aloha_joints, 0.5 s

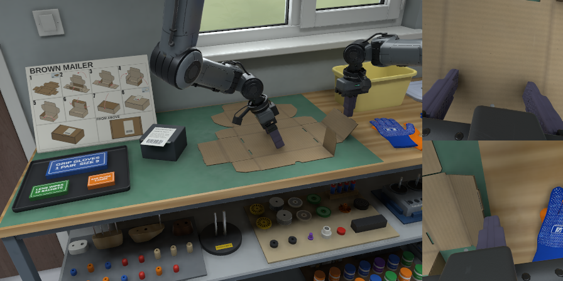R joints -11 7 3 94 -44 -80 37, 340 -254 866, 0 -1 -100, 9 -100 1, 0. L joints 8 17 -45 77 -46 -39 -3, 319 16 819, 0 -41 -91, -100 0 0, 94. Torso joints 646. Base. Camera -637 348 1376, 87 -10 -49, -15 -99 -6
[0.137, 0.298, -0.786, 1.337, -0.797, -0.688, -0.051, 1.00, -0.197, 0.119, 0.054, 1.643, -0.774, -1.400, 0.650, 0.00, 0.646, 0.000, 0.000, 0.000]

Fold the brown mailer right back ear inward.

[0.140, 0.292, -0.794, 1.316, -0.783, -0.675, -0.068, 1.00, -0.098, 0.093, 0.038, 1.567, -0.762, -1.430, 0.637, 0.00, 0.645, 0.000, 0.000, 0.000]
